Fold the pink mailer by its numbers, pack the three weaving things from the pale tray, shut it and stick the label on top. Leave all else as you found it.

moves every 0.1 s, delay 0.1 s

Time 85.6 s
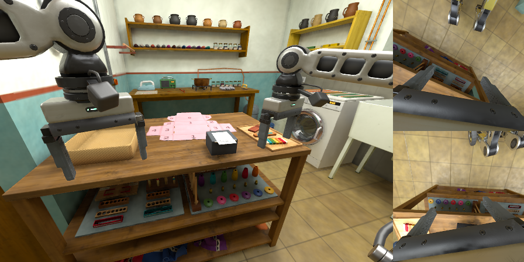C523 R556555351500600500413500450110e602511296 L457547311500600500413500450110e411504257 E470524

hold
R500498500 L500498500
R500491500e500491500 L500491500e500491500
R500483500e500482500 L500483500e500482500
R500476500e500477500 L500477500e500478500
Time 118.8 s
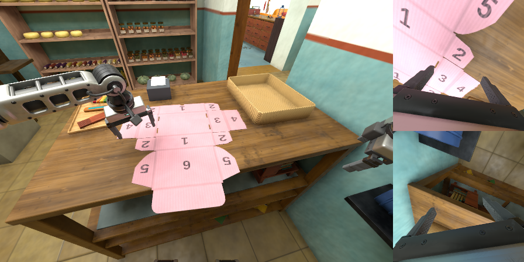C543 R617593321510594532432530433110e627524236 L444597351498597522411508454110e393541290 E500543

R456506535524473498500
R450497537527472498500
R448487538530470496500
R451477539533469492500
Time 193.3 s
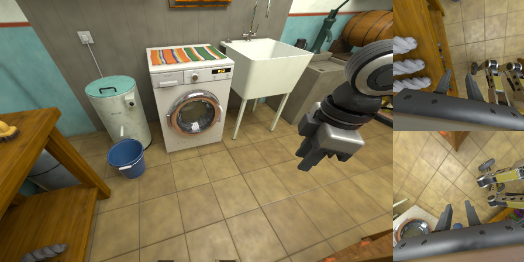C543 R561578304500600500466500406030e620547270 L382573289500600500599500489034e369540228 E500543

B576496444
B577496444
R501500500 B577496444
B576496444
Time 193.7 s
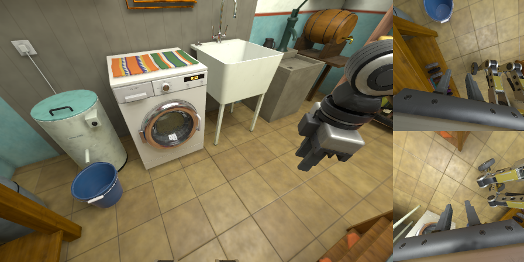C543 R561578304500600500466500406030e619547268 L382573289500600500599500489034e369540221 E500543

B575496444
B574496445
B574496446
B573496446
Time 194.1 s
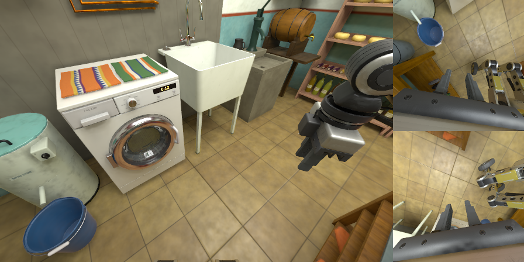C543 R561578304500600500466500406030e619547268 L382573289500600500599500489034e369540221 E500543

B572497447
B570497448
L500500500 B569497449
B568497450
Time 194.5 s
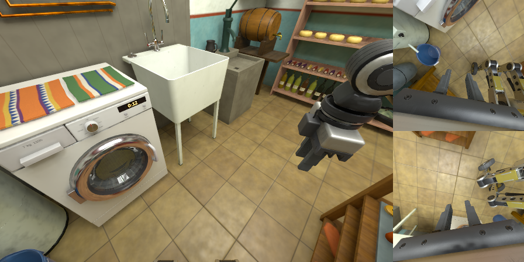C543 R561578304500600500466500406030e620547269 L382573289499600500599500489034e369540227 E500543

B566497452
B564497453
B562497454
R500500500 B559498456
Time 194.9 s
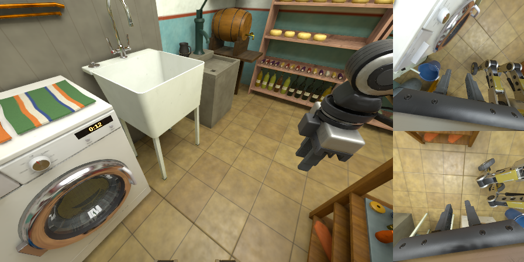C543 R561578304500600500466500406030e619547268 L382573289500600500599500489034e369540221 E500543

B557498458
B555498460
B552498462
B549498463
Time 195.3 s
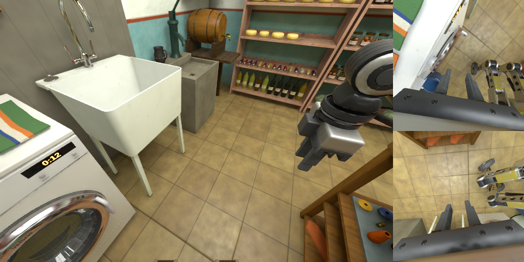C543 R561578304500600500466500406030e619547268 L382573289500600500599500489034e369540221 E500543

B547499465
B544499468
B541499470
B538499472
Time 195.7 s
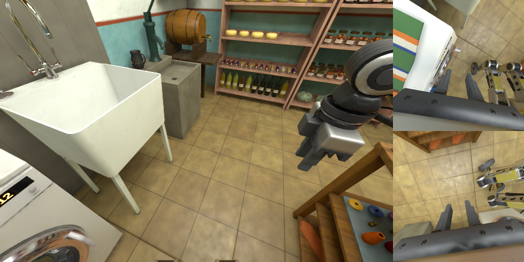C543 R561578304500600500466500406030e619547268 L382573289499600500599500489034e369540221 E500543

B535499474
B532499477
L500500499 B528499479
B525500482
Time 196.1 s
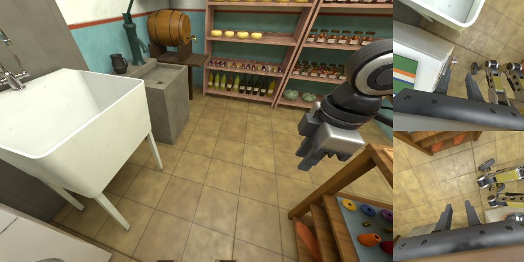C543 R561578304500600500466500406030e619547268 L382573289499600500599501489034e369540221 E500543

R499500500 B521500485
L499500499 B518500487
B514500489
B511500492
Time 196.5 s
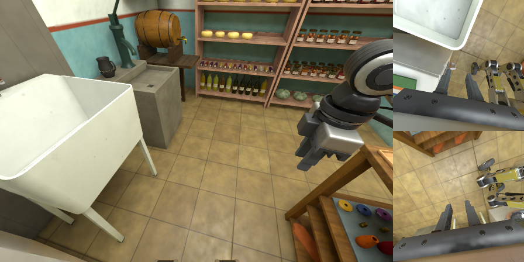C543 R560578304500600500466500406030e619547268 L382573288499600500599500489034e369540221 E500543

B507500495
hold
B501500497
B501500494
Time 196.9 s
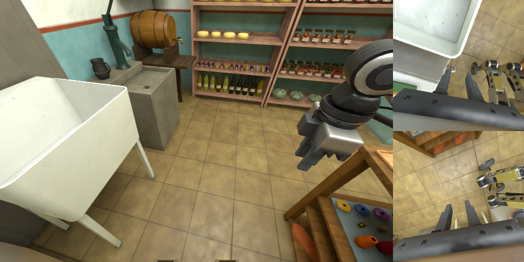C543 R560578304500600500466500406030e619547268 L381573288499600500599501489034e369540221 E500543

B502500488
B503500481
B504500474
R501500500 L501500501 B505500469
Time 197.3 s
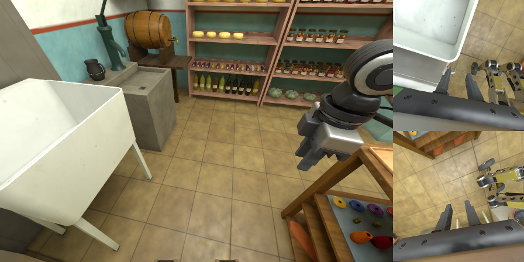C543 R560578304500600500466500406030e619547268 L381573288500600500599500489034e369540222 E500543

B505500463
B506500458
B507499452
R500500500 B508499447
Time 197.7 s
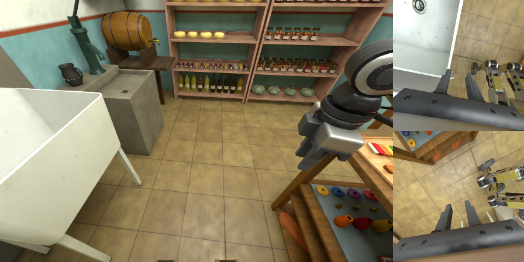C543 R561578304500600500466500406030e619547268 L382573289500600500599500489034e369540221 E500543

B508500442
L500500501 B509500438
B509499434
B510499430
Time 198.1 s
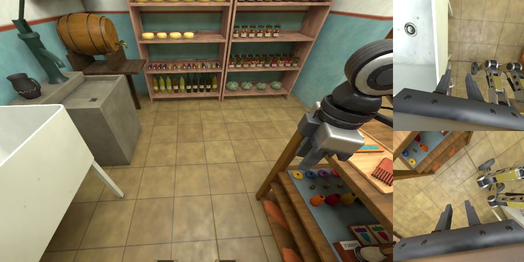C543 R561578304500600500466500406030e619547268 L382573289500600500599500489034e369540221 E500543

R501500499 B510499427
B511499424
B511499421
B512500418
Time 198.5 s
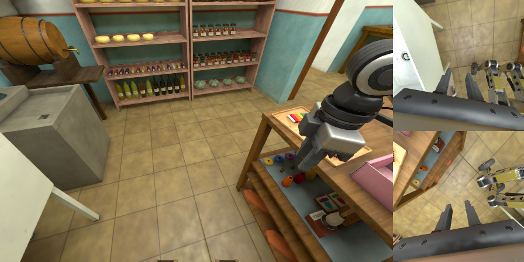C543 R561578304500600500466500406030e620547265 L382573289500600500599500489034e369540226 E500543

B512500417
B512499416
B512498415
L501499500 B512499415
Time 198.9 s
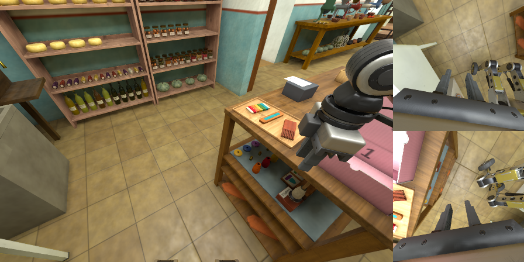C543 R561578304500600500466500406030e619547268 L382573289500600500599500489034e369540221 E500543

B512499415
B512499416
B512499417
B512499418
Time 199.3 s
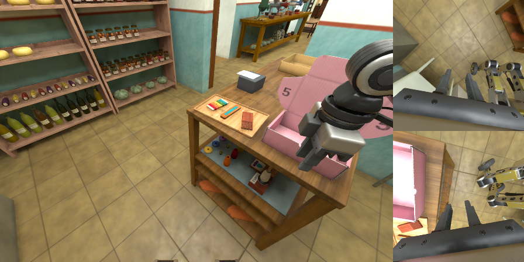C543 R561578304500600500466500406030e619547268 L382573289500600500599500489034e369540222 E500543

B511499420
B511499423
B510500426
B510500429
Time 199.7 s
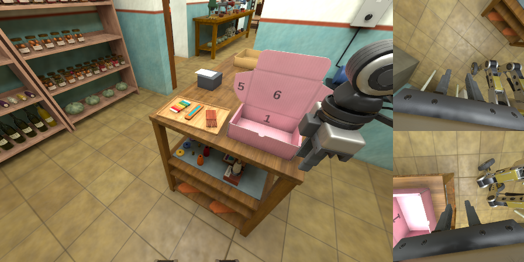C543 R561578304500600500466500406030e619547268 L382573289499600500599500489034e369540222 E500543

B510499432
B509499436
L500500500 B508500441
B508500446
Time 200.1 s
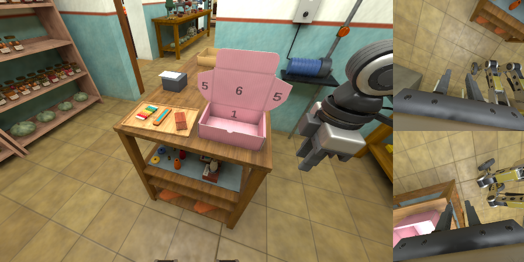C543 R561578304500600500466500406030e620547265 L382573289500600500599500489034e369540225 E500543

B507500451
R500500501 L500500500 B506499456
B505500461
L500500499 B505500467
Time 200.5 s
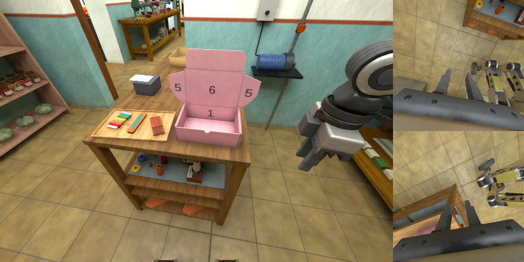C543 R561578304500600500466500406030e619547268 L382573289499600500599501489034e369540221 E500543

B504500474
B503500480
R500500500 B502500485
R499500500 L499500499 B501500491
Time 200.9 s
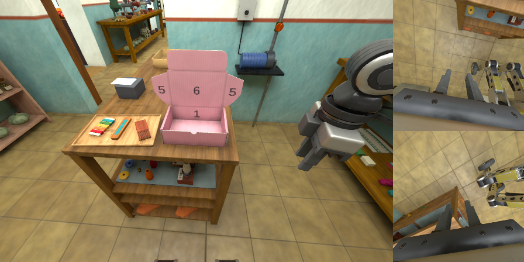C543 R561578304500600500466500406030e619547267 L382573289499600500599501489034e369540222 E500543

hold
hold
hold
hold
